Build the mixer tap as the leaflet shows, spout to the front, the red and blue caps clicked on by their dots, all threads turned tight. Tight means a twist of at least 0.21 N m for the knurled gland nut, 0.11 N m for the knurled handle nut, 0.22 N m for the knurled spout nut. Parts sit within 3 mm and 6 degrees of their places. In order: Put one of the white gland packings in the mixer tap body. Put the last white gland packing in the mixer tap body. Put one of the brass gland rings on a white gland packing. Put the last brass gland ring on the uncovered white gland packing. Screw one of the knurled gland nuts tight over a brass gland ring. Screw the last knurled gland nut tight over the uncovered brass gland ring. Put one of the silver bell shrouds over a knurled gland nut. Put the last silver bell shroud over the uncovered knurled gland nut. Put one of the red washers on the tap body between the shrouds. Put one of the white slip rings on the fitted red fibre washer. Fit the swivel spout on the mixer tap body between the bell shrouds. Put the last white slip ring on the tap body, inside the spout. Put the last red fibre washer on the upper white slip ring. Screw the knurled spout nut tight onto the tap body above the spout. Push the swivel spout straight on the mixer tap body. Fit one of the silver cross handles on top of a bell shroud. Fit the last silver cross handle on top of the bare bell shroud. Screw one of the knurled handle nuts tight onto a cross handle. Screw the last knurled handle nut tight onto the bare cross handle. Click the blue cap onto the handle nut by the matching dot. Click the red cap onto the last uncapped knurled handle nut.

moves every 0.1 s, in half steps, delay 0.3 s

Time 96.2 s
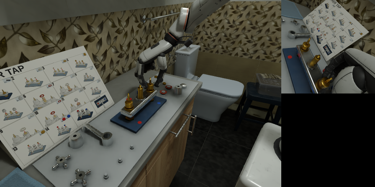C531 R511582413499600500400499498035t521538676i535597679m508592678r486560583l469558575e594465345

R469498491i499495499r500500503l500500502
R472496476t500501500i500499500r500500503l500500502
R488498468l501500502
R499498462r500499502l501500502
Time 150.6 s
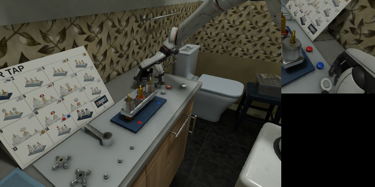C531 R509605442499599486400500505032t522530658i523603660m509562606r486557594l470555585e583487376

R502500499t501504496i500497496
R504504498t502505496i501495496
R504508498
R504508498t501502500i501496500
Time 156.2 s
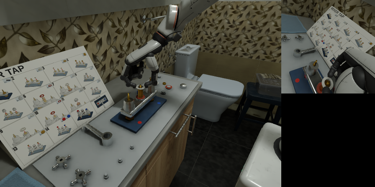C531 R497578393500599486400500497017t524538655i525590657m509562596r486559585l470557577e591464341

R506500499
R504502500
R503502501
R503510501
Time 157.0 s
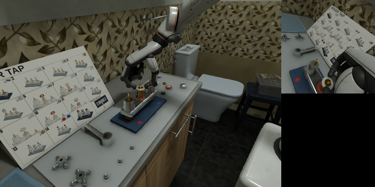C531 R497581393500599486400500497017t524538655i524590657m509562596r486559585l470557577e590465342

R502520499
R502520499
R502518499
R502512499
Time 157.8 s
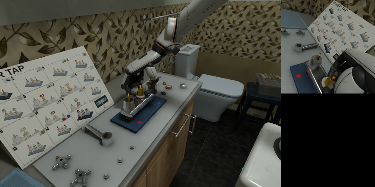C531 R497589393500599486400500497017t524538655i525590657m509562595r486559585l470557577e587467345

Rm500500499l500500499
Rt500505499i501495498m500500498r499501497l500500498
Rt500504499i500496499
R503500496t500501500i500499500m500500501r500500501l501500500
Rt500499500i500501500l501500502
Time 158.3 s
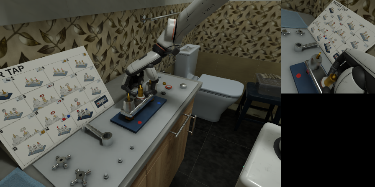C531 R497589394500599486400500497017t524538655i525590657m509563595r486559585l469557577e587467346

Rt500498500i500502500
Rt500497500i500503500l500500501
Rt500497500i500503500
R503496496t499495500i499507500m500500503r500499501l500500501
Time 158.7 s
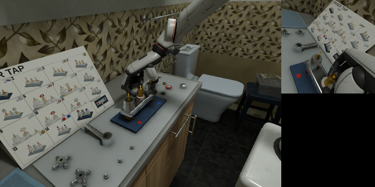C531 R497589393500599486400500497018t524537655i525591657m509563594r486559585l470557577e587467346

R503488496t496491507i498511504m500498506r500500503l500500502
R503476496502500499500t496494507i497511506m500499510r500500503
R502468495506510499500t497497504i498506505m500500510r500500503l500500502
R502466495509520500500t499500502r500500503l500500502
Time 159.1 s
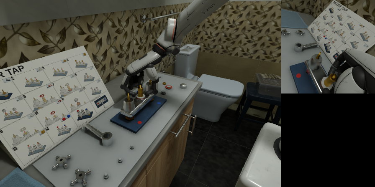C531 R497588393500599486400500497028t522531657i524599658m509562597r486558587l469557578e588467345

R502466495511526499500t500500501i500500501m500501501r500500503l500500502
R501468497511526499500r500500503l501500502
R503468496511526499500t502500499l501500502
R503468496510524497500r500499502l501499502
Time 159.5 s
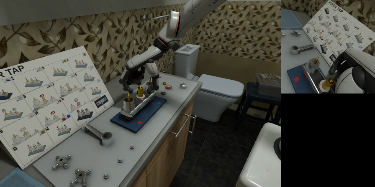C531 R497582393499600491401500510034t520528662i522605663m509562607r486559591l469557581e593463338

R503466496510520497500
R502470499508514498500
R502480499l501499501
hold
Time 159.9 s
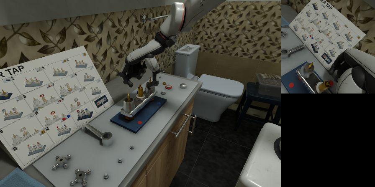C531 R497575393500600499404500528034t521528662i522605663m509562606r486558593l470556584e599460329

R502500499500500500500
hold
hold
hold
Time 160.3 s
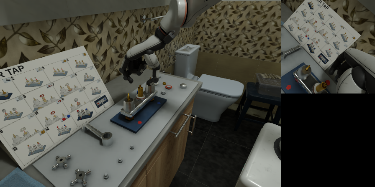C531 R497573393500600500405500531034t522528661i522605663m509562606r486557593l470555584e600460328

Rt501496504i500506505m499500505
Rt503483512i503520513m498503529
Rt501471515i506533514m498532559
Rt497467509i510530508m500576562
Rt498475502i506516501m502572538
Rt500487498i506509498m502552510
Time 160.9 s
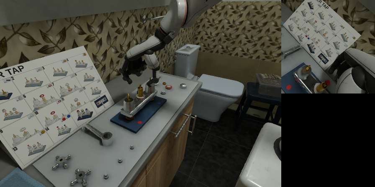C531 R497573393500600500405500531054t524516671i523621674m507562627r486557593l470555584e600460328

Rt501495499m501521500
hold
Rt499499500
Rt499503501i500496501m500499500
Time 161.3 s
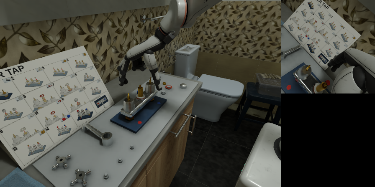C531 R497573393500600500405500531136t522485675i533647677m509643678r486557593l470555584e600460328

R497500495500508500500t500509501i500490501m500493500
R491500487500522500500t500513501i500485501m500489500
R487500480500528500500t500512500i500488500m500489500
R485500481500526500500t500511500i500489500m500488500
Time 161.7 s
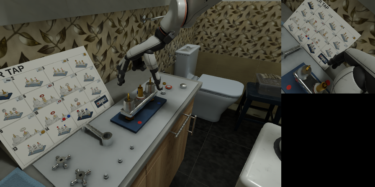C531 R497573393500600500405500531136t521485675i534648677m509648678r486557593l470555584e600460328

R485500483500524500500t500512500i500489500m500488500
R484502486500524500500t500513500i500488500m500488500
R484502486500524500500t500512500i500489500m500488500
R485500483500526500500t500510500i500488500m500488500
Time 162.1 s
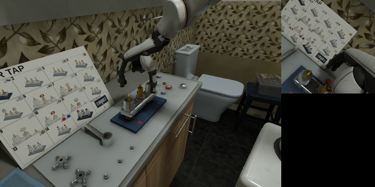C531 R494573389500600500413500550106t522503677i534628678m509632678r486557593l470555584e600460325

R484498481503528501500t500509500i500488500m500488500
R481500481503530501500t500509500i500495500m500488500
R477500478500534500500t500509500i500495500m500495500
R475500477500536500500t500502500m500495500
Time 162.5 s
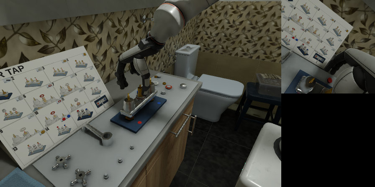C531 R490574386500600500424500565076t521518677i534613678m509616678r486557593l470555584e599460325

R476500476500536500500t500503500i500497500m500497500
R478502475500538500500
R477502473500538500500t500506499i500497499m500497499r500500496l500500497
R477502473500536500500t500501500i500499500m500499500r499500500l499500500
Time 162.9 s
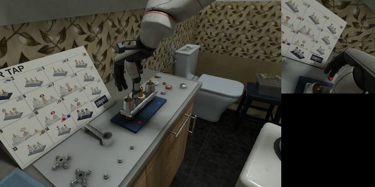C531 R485574381500600500443499582060t521526677i534606678m509607678r486557593l470555584e593461324

R479502473499536498500r500500501l500500501
R481504472499536498500m500501500
R481506472499536498500r500500501
R481506472497536499500
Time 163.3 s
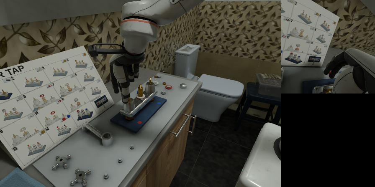C531 R479574375499600501470499595054t521529676i534604678m509604678r486557592l469555583e584463324

R483508471498536501500
R485508472498538501500
R485510472499536498500
R488512472499536498500
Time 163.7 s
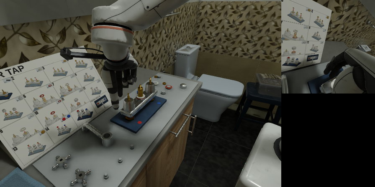C531 R475576369499600501498499600056t521528677i534605678m509605678r486557594l470555585e573468323

R489514470497536499500
R490516472497536499500
R493518472497536499500
R495520473497536499500
